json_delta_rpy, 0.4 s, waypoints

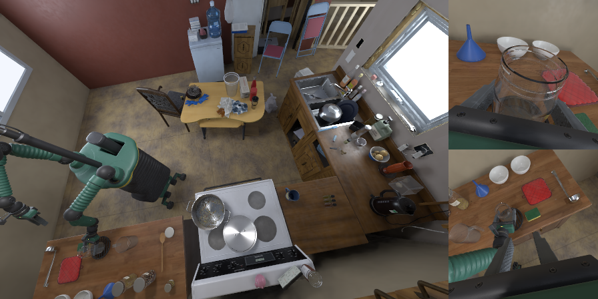R 511 -62 466, 45 17 -88, 30 -95 -3, 40. L 702 112 107, 90 14 -42, 15 -99 0, 91. Base. Camera 13 1173 1528, -35 -19 -92, -33 94 -7

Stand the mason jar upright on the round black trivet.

{"right": {"position": {"x": 0.7, "y": 0.8, "z": -0.2}, "rotation": {"roll": 0.2, "pitch": -0.3, "yaw": 0.0}}, "left": {"position": {"x": -0.5, "y": 0.0, "z": -0.7}, "rotation": {"roll": 0.2, "pitch": 0.1, "yaw": 0.0}, "grip": 1.00}, "base": {"forward": -0.1, "left": -0.5, "turn_left": 0.0}}
